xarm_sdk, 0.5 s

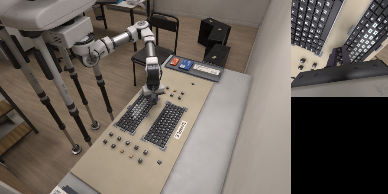R 636 -2 58, 0 0 -100, -80 -60 0, 17. Base. Camera 921 -640 807, -33 62 -71, 91 42 -5
arm.set_servo_cartesian([636.1, -2.1, 57.8, -179.9, -0.3, -52.9])
arm.set_gripper_position(128)
base.move(0.0, 0.0, 0.0)

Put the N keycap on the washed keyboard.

arm.set_servo_cartesian([537.1, -58.1, 42.8, -180.3, 0.1, -8.6])
arm.set_gripper_position(116)
